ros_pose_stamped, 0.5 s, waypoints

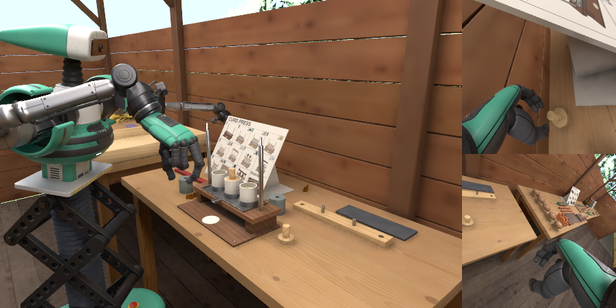R 509 -371 311, 0 0 -100, 98 -22 0, 31, tips 15 23 124, 24 70 126, 6 70 125, -10 40 66, -22 39 60. L 495 677 90, 5 17 -98, -97 26 0, 31, tips 15 -24 124, 24 -70 125, 6 -70 125, -10 -40 65, -21 -39 59. Base. Camera 719 -1016 553, -15 95 -28, 99 15 -3
right_pose: {position: {x: 0.5091, y: -0.3710, z: 0.3113}, orientation: {x: -0.781, y: -0.625, z: -0.001, w: 0.001}}
right_gripper: {position: 0.0315}
right_thumb: {thumb_x: 0.0146, thumb_y: 0.0234, thumb_z: 0.1243}
right_index: {index_x: 0.0242, index_y: 0.0701, index_z: 0.1258}
right_middle: {middle_x: 0.0064, middle_y: 0.0696, middle_z: 0.1250}
right_ring: {ring_x: -0.0100, ring_y: 0.0400, ring_z: 0.0659}
right_little: {little_x: -0.0216, little_y: 0.0388, little_z: 0.0596}
left_pose: {position: {x: 0.4948, y: 0.6771, z: 0.0895}, orientation: {x: -0.607, y: 0.790, z: 0.054, w: 0.071}}
left_gripper: {position: 0.0314}
left_thumb: {thumb_x: 0.0152, thumb_y: -0.0237, thumb_z: 0.1240}
left_index: {index_x: 0.0236, index_y: -0.0702, index_z: 0.1249}
left_middle: {middle_x: 0.0061, middle_y: -0.0700, middle_z: 0.1249}
left_ring: {ring_x: -0.0098, ring_y: -0.0402, ring_z: 0.0654}
left_little: {little_x: -0.0214, little_y: -0.0391, little_z: 0.0589}
base: {forward: 0.0000, left: 0.0000, turn_left: 0.000}

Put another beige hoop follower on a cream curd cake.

right_pose: {position: {x: 0.5092, y: -0.3709, z: 0.3112}, orientation: {x: -0.781, y: -0.625, z: -0.001, w: 0.001}}
right_thumb: {thumb_x: 0.0147, thumb_y: 0.0226, thumb_z: 0.1243}
right_index: {index_x: 0.0242, index_y: 0.0702, index_z: 0.1257}
right_middle: {middle_x: 0.0064, middle_y: 0.0697, middle_z: 0.1250}
right_ring: {ring_x: -0.0101, ring_y: 0.0402, ring_z: 0.0655}
right_little: {little_x: -0.0214, little_y: 0.0388, little_z: 0.0596}
left_pose: {position: {x: 0.4983, y: 0.6738, z: 0.0458}, orientation: {x: -0.607, y: 0.790, z: 0.055, w: 0.071}}
left_gripper: {position: 0.0353}
left_thumb: {thumb_x: 0.0144, thumb_y: -0.0216, thumb_z: 0.1242}
left_index: {index_x: 0.0234, index_y: -0.0721, index_z: 0.1251}
left_middle: {middle_x: 0.0061, middle_y: -0.0726, middle_z: 0.1251}
left_ring: {ring_x: -0.0098, ring_y: -0.0402, ring_z: 0.0667}
left_little: {little_x: -0.0214, little_y: -0.0391, little_z: 0.0599}
base: {forward: -0.0002, left: 0.0001, turn_left: 0.000}
